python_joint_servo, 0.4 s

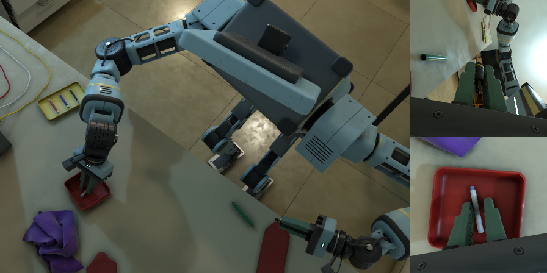R joints 112 31 -69 87 -122 80 39, 690 -156 19, 48 11 -87, 22 -97 0, 15. L joints -45 66 76 130 -17 50 161, 368 319 126, 39 -91 -17, -31 -30 90, 12. Torso joints 248. Base. Camera 760 298 1142, -36 -27 -89, -72 68 8
right.servo_j([1.958, 0.542, -1.201, 1.524, -2.131, 1.392, 0.684])
right.gripper.move(0.015)
left.servo_j([-0.787, 1.157, 1.322, 2.270, -0.301, 0.875, 2.805])
left.gripper.move(0.012)
torso.move(0.248)
base.move(0.000, 0.000, 0.000)

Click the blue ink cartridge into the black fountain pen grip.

right.servo_j([2.031, 0.628, -1.137, 1.547, -1.966, 1.470, 0.463])
right.gripper.move(0.034)
left.servo_j([-0.787, 1.158, 1.322, 2.271, -0.302, 0.873, 2.806])
left.gripper.move(0.000)
